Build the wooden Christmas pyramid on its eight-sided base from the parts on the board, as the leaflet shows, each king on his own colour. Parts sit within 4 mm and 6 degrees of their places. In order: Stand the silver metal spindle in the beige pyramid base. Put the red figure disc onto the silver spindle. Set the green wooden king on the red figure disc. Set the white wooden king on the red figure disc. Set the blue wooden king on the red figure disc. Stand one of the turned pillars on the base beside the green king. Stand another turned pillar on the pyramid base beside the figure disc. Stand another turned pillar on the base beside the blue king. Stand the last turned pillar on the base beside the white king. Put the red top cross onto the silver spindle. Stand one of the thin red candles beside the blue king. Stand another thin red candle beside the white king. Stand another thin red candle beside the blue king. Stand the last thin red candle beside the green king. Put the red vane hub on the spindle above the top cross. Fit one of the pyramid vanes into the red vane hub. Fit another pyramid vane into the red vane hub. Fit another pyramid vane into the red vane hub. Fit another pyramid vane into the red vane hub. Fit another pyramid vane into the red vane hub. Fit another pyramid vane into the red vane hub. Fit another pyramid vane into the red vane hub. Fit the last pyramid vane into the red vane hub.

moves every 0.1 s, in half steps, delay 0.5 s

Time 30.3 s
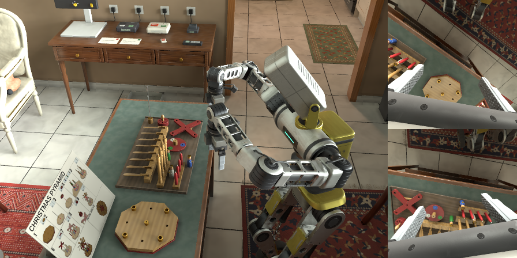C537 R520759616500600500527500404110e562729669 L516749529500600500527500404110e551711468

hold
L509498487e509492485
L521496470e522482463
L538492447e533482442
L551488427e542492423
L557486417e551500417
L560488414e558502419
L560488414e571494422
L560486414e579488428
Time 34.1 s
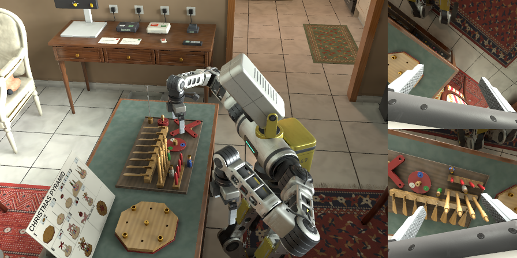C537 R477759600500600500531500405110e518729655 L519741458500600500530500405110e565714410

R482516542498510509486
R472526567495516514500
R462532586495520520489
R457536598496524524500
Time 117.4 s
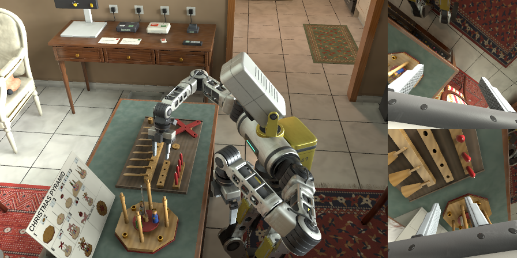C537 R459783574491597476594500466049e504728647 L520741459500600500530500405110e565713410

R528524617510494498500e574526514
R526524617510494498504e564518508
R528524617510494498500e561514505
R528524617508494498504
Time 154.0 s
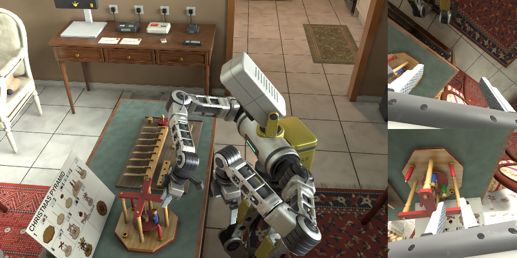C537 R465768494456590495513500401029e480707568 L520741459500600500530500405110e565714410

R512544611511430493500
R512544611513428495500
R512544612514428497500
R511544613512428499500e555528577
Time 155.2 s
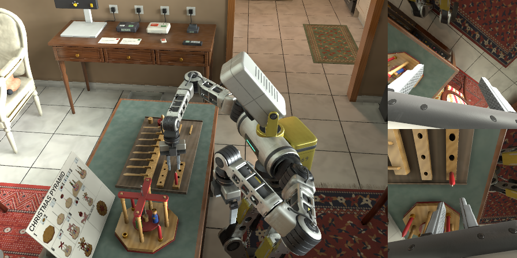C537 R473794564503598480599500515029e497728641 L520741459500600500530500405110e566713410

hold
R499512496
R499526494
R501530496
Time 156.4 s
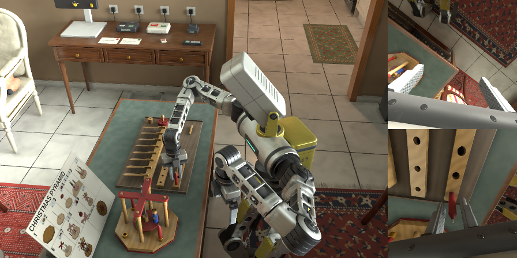C537 R474811567504598483596500527029e495733640 L520741459500600500530500405110e565713410

hold
hold
R500482500
R500460500
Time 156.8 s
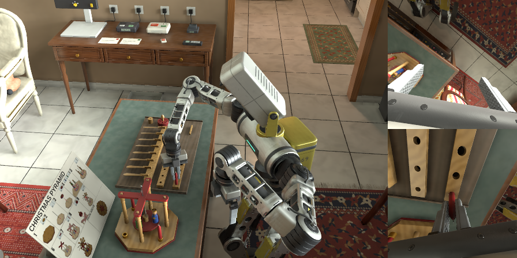C537 R474811567504598483596500527013e495733640 L520741459500600500530500405110e565713410

R500440500e508476506 Le502500500
R500426500
R500410500
R500402500
R500404500
R500412500
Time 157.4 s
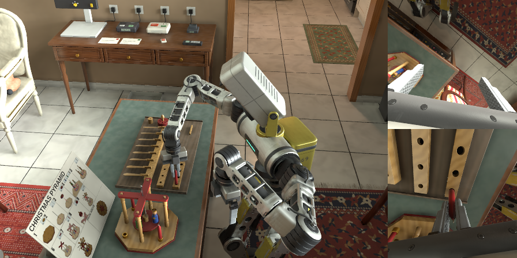C537 R474805567504598483596501526013e496732641 L520741459500600500530500405110e565713410

R500432500
R502456500
R501480498
R500494498
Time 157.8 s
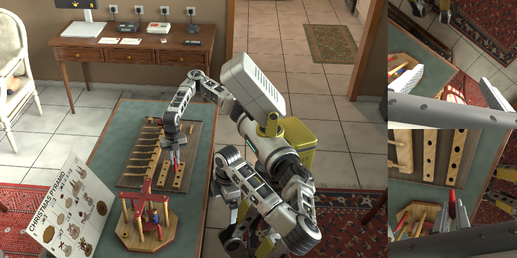C537 R474785567504598483596501527013e499726643 L520741459500600500530500405110e566713410

hold
hold
B499500501
B499500508
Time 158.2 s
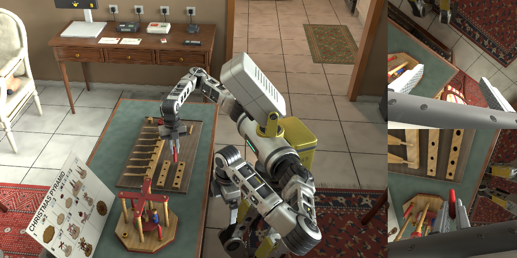C537 R474772567504598483596500527013e499723643 L520741459500600500530500405110e566713410

B500500522
B501500538
R500500498 B500500551
R500500498 L501500498 B500500561
R500500498500498500500 B500500567
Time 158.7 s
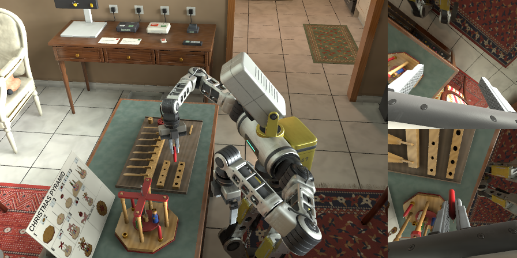C537 R474772566504598483596500527013e499723642 L520741459500600500531500405110e566713410

R500500498 L502500500 B500500569
B500500567
B500500561
B500500552
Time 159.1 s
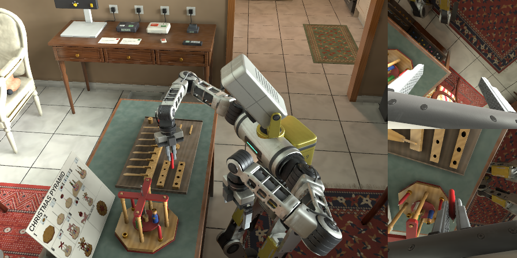C537 R471772553507598484592500539013e488723634 L530741452500600500543500410110e579713410

B500500539
R499500502 L498500500 B500500524
hold
R499500502500502500500 L496500501
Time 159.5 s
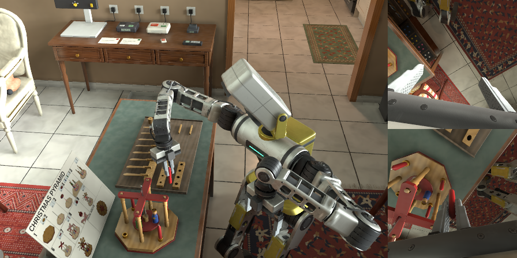C537 R470772530510598486582500558013e470723613 L550741444500600500560500420110e606713413

R500500502 L498500500
hold
hold
hold
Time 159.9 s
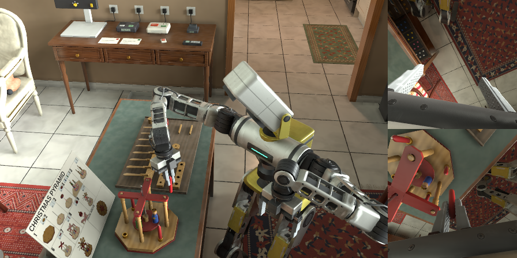C537 R471772520511598487575500566013e461723599 L559741442500600500568500427110e621713418

R500496500
R498476499500496500500
R494452493500488500500
R484430471500474500500
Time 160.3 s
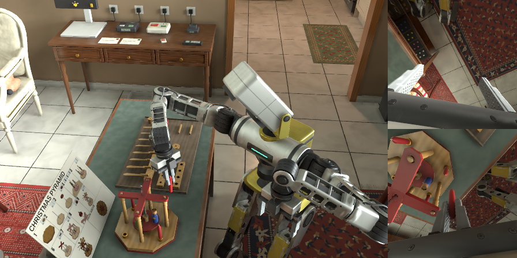C537 R471772520511598487576500565013e462723600 L559741442500600500568500427110e621713418

R471424445500460500500
R457450420502448500500
R444482405500442500500e483474387
R423502410499436502500e490486389
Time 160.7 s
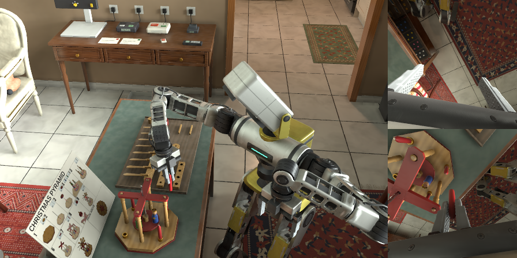C537 R471768520512598487574500567013e462722599 L559741442500600500568500427110e621713418

R405508429499434502500e496500398
R388512459499436502500e500510413
R380518483499438502500e506510426
R388544500500442502500
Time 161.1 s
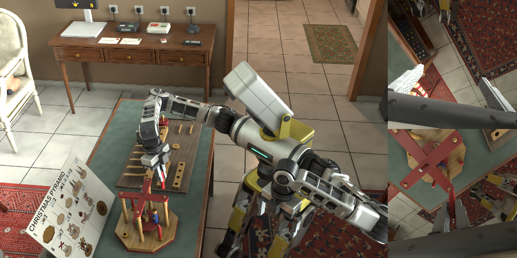C537 R463755506516598492548499588013e458716585 L559741442500600500568500427110e621713418

R406572504500448502500
R439602505500460502500
R470620506500472502500
R486624503499480502500
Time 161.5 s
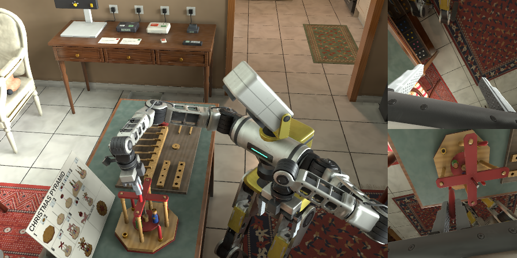C537 R442756493518598500501500600013e457715562 L559741442500600500568500427110e621713418

R494616501499484502500e498548499
R499590502e500536500
R500562502500496502500e499526496
R500532500
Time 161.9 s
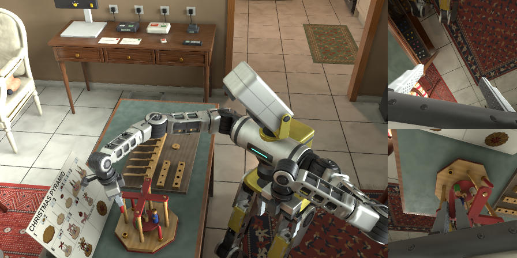C537 R426770493518598506469500595013e458722549 L559741442500600500568500427110e621713418

R500508500500500500500
R500498500
hold
R500502500
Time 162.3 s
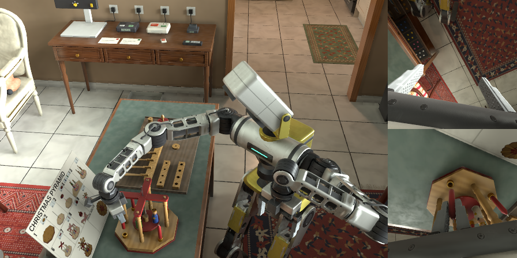C537 R424794494516598507458500591013e457733549 L559741442500600500568500427110e621713418

R501514498
R501524496
R501524496
R500518498
R500514500
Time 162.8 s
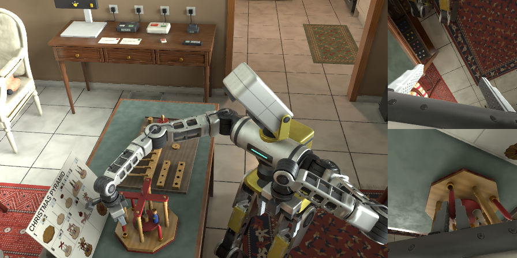C537 R424798494516598507457500590013e457735548 L559741442500600500568500427110e621714418

R500512500
R500516500
R500518500
R500512500
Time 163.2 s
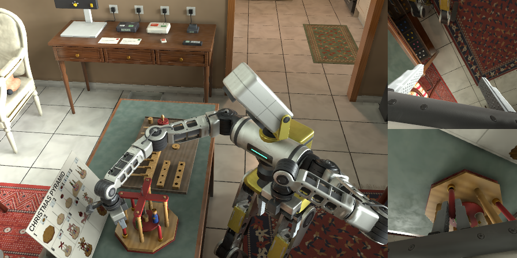C537 R425802493516598508457500590013e458737547 L559741442500600500568500427110e621714418

hold
hold
R500502500500500500513
hold
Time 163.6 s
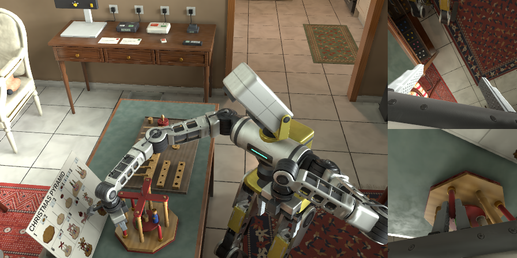C537 R425805493516598508457500590013e458739546 L559741442500600500568500427110e621714418

hold
hold
hold
hold
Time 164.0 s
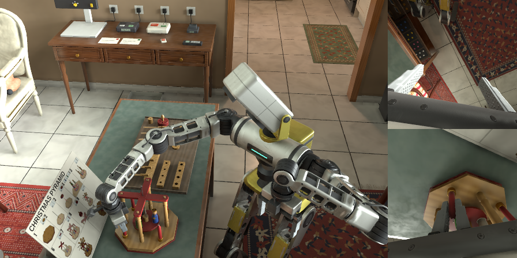C537 R425807493516598508457500590013e458739546 L559741442500600500568500427110e621714418

R498478499
R493452496498500500505
R491430496
R491418496500502500519
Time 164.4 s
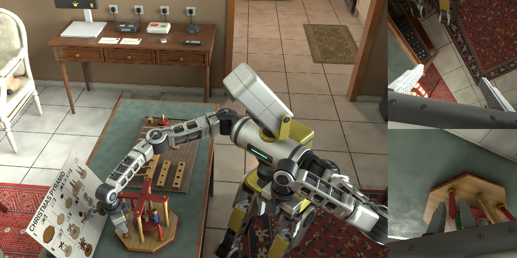C537 R425807493516598508457500590026e458740546 L559741442500600500568500427110e621714418

R495400497500506502500e501446496
R500388500500508502518e503438505
R503386518500512502500
R506396540499518502507
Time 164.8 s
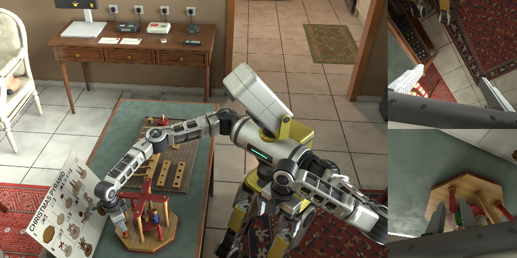C537 R424802493516599507457500590031e458737546 L559741442500600500568500427110e621714418

R509428574499524504500
R513460600499528504500
R517492615499530504500
R518510617499530504500e508510636
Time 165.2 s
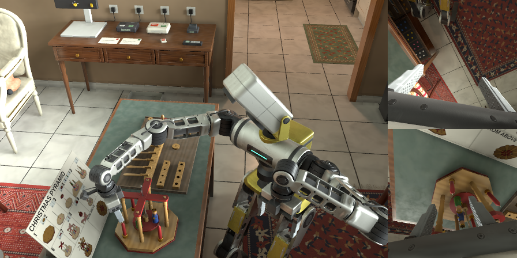C537 R423784492515599506460500592064e458727547 L559741442500600500568500427110e620714418

R518520617499530504500e521514631
R518522617499530504500
R518524619501530504500
R518524617501528504500
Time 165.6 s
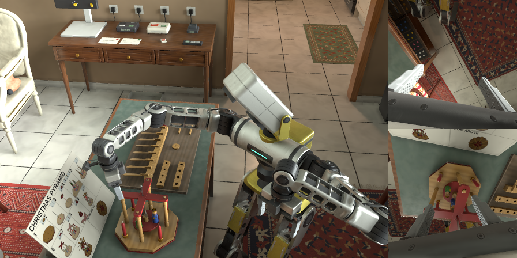C537 R425764507512599503477500597075e456719566 L559741442500600500568500427110e621714418

R518522617501528504500
R516522618503528503500
R516522618503528503500
R518522617503530505500
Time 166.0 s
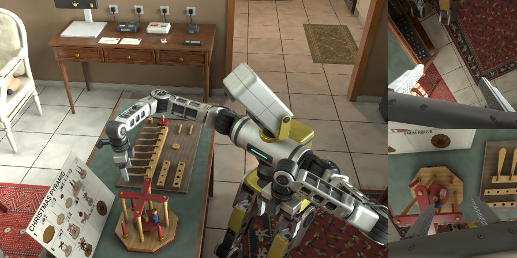C537 R429767533508600499500501600075e460723595 L559741442500600500568500427110e621714418

R518522619503530505500
R516522618503528505500e578542554
R518522617503528503500e578530546
R518522617503528503500e584506544
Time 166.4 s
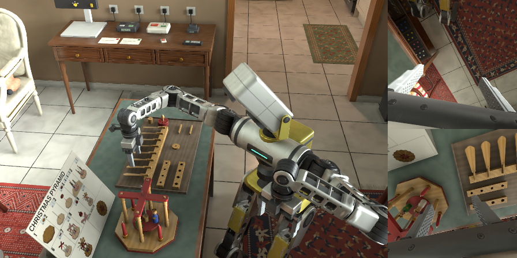C537 R433772559504600499522500598075e472731617 L559741442500600500568500427110e621714418

R518522619503528505500e582486539
R518520617503528505500e576484530
R516518618505528505500
R516520620505530505500
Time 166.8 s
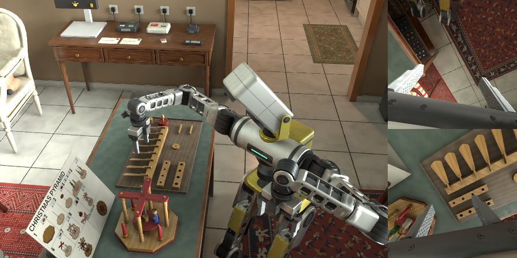C537 R436776582500600500541500591075e489740632 L559741442500600500568500427110e621714418

R518522619505530503500
R518522619505528503500e545508507
R518520617505528505500e532508504
R518520619505528505500e530506503
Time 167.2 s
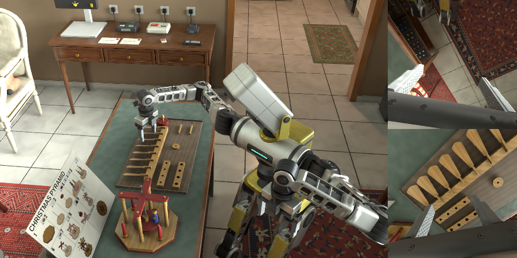C537 R441782611496600502561501579075e507740640 L559741442500600500568500427110e621714418

R518522619505528503500e519502501
R518522617507530502500e506502500
R518520619507530502500e496504499
R517524615507528502500
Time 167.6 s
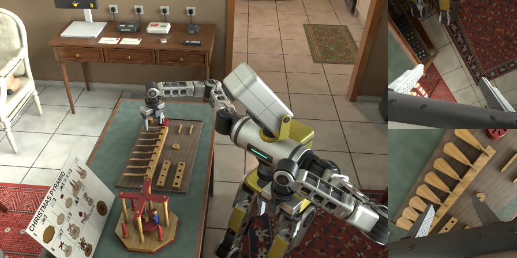C537 R444786635495600506576500565075e519740643 L559741442500600500568500427110e621714418

R513540600507522502500
R508554579504516501500
R500556549502510501500
R496548524
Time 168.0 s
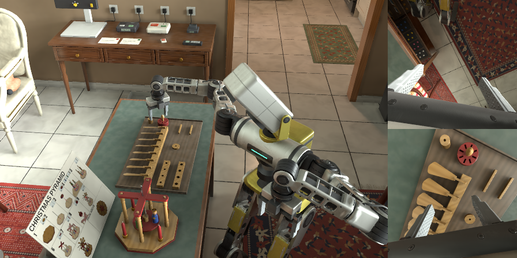C537 R449791664494599512589500545075e523741643 L559741442500600500568500427110e621714418

R496528507
hold
hold
hold
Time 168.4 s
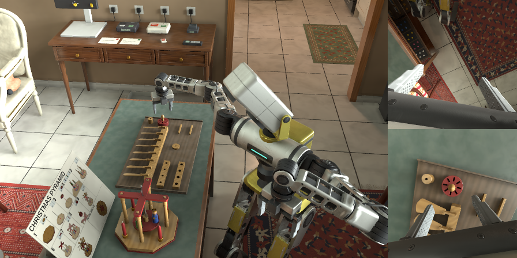C537 R453799686496599516596500528075e518743642 L559741442500600500568500427110e621714418

R498516500
R496532501
R494540501
R497542503
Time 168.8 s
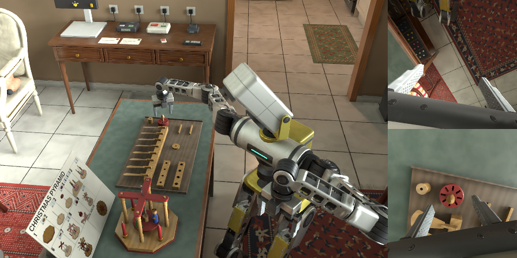C537 R452806690495599516596500527075e515745642 L559741442500600500568500427110e621714418

R497540505
R497538503
R497534503
R497528505
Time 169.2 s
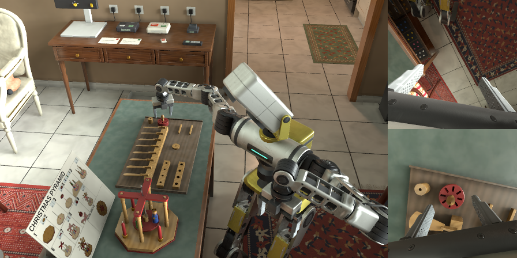C537 R452810690495599517596500527075e515747641 L559741442500600500568500427110e621714418

R499516502
hold
hold
R500500500500502500460
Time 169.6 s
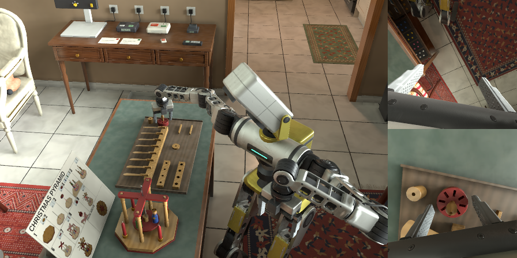C537 R451819690495599516596500527075e511751640 L559741442500600500568500427110e621714418

R500500500500502500460
R500500500500500500460
R500500500500500500490
R500500500500500500490
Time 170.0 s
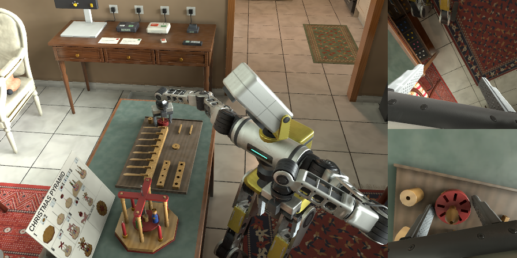C537 R451822691495599517596500527075e509753639 L559741442500600500568500427110e621714418

R500500500500500500490
hold
hold
hold
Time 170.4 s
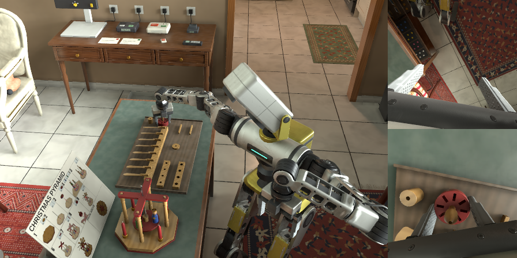C537 R451822691495599517597500526061e509753639 L559741442500600500568500427110e621714418

hold
R500476500
R500450498
R497426488
R491416473496500499500
R478426440491500496500
R463444406488500495500
R457458391486498495500
R458464387484498496500e478500495
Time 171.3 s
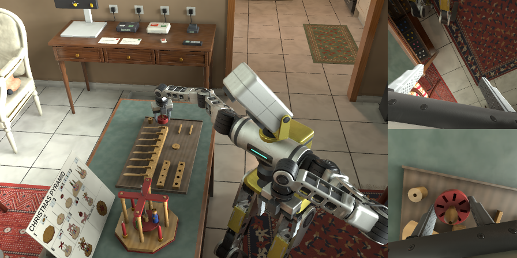C537 R451815691495598517597500526061e511750640 L559741442500600500568500427110e621714418

R458464385484500496500
R456464385484500496500
R458466385484500496500
R456466385484500496500
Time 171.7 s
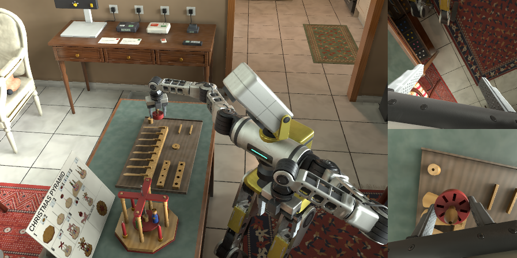C537 R445800675497599511596500526061e513743641 L559741442500600500568500427110e621714418

R456466387484500496500
R458466387484498496500e449496478
R458464387484498496500e448494474
R460464386487500497500e443488471
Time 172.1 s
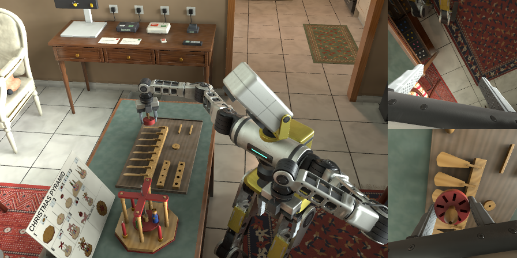C537 R437793654500600501596500527061e508742640 L559741442500600500568500427110e621714418

R466464385489500497500e449488470
R474464385491500498500
R487462384
R497462385
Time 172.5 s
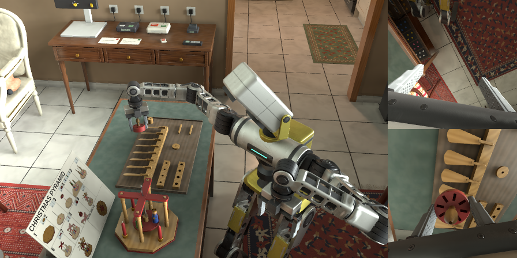C537 R426785625503599488596500527061e497741636 L559741442500600500568500427110e621714418

R508464386502498501500
R516466386506498500500
R525464388509500502500
R532464393511500503500
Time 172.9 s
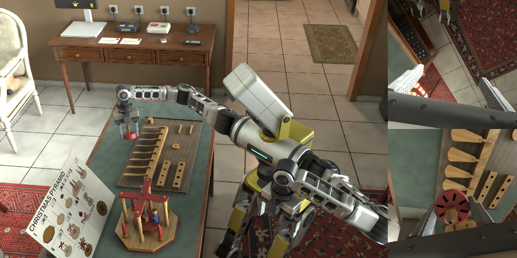C537 R419777600505598481596500527061e486738630 L559741442500600500568500427110e621714418

R537466393513500503500
R538466393513500503500
R538466393514498505500
R537466393514498505500e457460420
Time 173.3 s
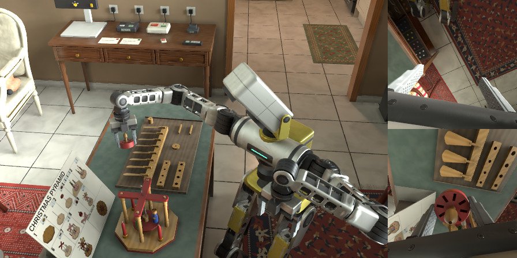C537 R421770578505599484596500528061e478734623 L559741442500600500568500427110e621714418

R537466393513500503500e461456411
R537464393514500505500e467456403
R537466393514500505500e475456395
R538466393511500503500e489442391
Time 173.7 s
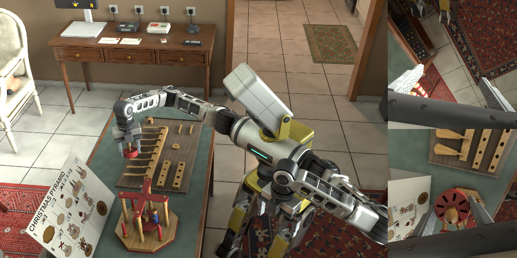C537 R430761551501600495596500528061e468729612 L559741442500600500568500427110e621714418

R537468395511500503500e505428391
R533476405512498505500e517430397
R522502434507498504500e513464429
R510526466502500501500e502496467
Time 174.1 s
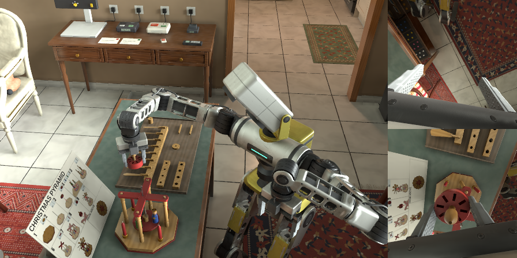C537 R438753527498600506596500529061e460720593 L559741442500600500568500427110e621714418

R504526491
hold
R500500500500500500500
hold
